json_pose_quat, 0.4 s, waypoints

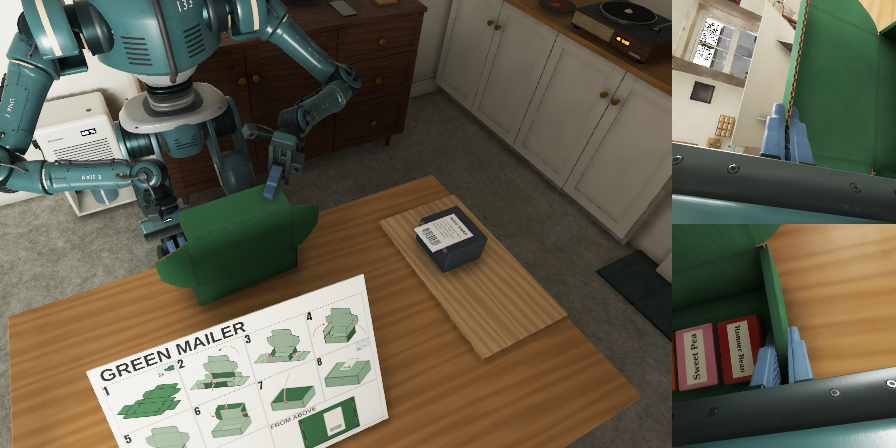R 507 -117 871, 61 3 -79, 5 -100 0, 9. L 556 77 1051, 78 -61 -16, -21 -1 -98, 2. Base. Camera 1191 -116 1688, -59 32 -74, 45 89 4
{"right": {"position": [0.507, -0.117, 0.871], "rotation": [0.008, -0.945, -0.021, -0.325], "gripper": 0.009}, "left": {"position": [0.556, 0.077, 1.051], "rotation": [0.241, -0.381, 0.661, -0.600], "gripper": 0.002}, "base": [0.000, 0.000, 0.000]}

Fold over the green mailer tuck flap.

{"right": {"position": [0.507, -0.118, 0.870], "rotation": [0.009, -0.945, -0.019, -0.327], "gripper": 0.000}, "left": {"position": [0.557, 0.078, 1.034], "rotation": [0.391, -0.236, 0.595, -0.661], "gripper": 0.000}}
